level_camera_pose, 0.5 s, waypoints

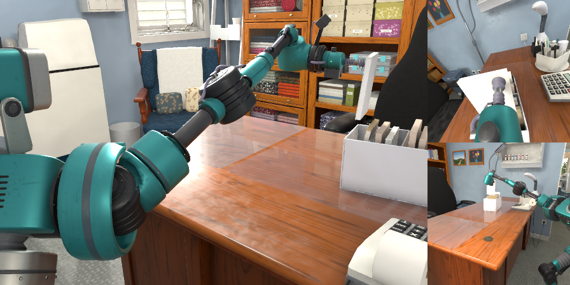R 348 115 848, 84 8 -53, -54 3 -84, 0. Camera 427, -1 33 94, 100 4 0
R587529462584508447446503416000

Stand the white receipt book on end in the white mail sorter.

R587557462583514445445498416000
